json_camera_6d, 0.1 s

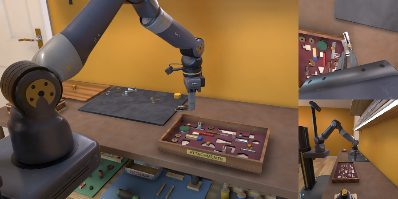R 161 23 1081, 5 92 38, -2 -38 93, 11. Base. Camera 515, -6 -92 -38
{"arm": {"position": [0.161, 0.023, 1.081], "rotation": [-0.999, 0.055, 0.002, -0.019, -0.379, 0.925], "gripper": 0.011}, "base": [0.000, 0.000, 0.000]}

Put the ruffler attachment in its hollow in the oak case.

{"arm": {"position": [0.209, 0.036, 1.042], "rotation": [-0.986, -0.009, 0.164, 0.155, -0.384, 0.910], "gripper": 0.007}, "base": [0.000, 0.000, 0.000]}
